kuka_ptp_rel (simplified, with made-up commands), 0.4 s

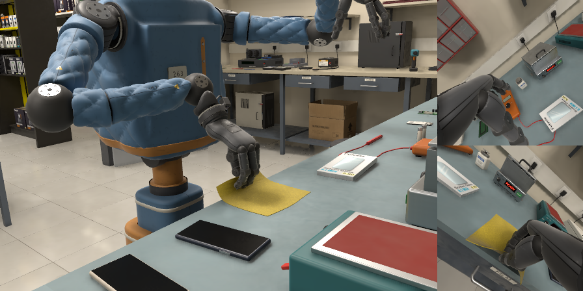R joints 51 48 -69 125 24 -82 71, 461 -184 32, 2 0 -100, 100 0 2, 3, tips 25 34 125, 24 51 121, 6 56 125, -13 56 121. L joints 84 34 -47 106 55 -109 51, 547 189 328, 0 0 -100, -100 0 0, 96, tips 17 13 122, 29 -106 123, 6 -107 125, -18 -107 121. Torso joints 387. Camera 987 -849 330, -64 72 -25, 75 66 -4

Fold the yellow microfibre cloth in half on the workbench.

R: PTP_REL {A1 8.13, A2 -7.50, A3 4.01, A4 -18.20, A5 27.42, A6 -7.97, A7 -13.28}
R: GRIP(0.0)
L: PTP_REL {A1 -0.02, A2 0.02, A3 0.01, A4 0.08, A5 0.01, A6 -0.02, A7 0.04}
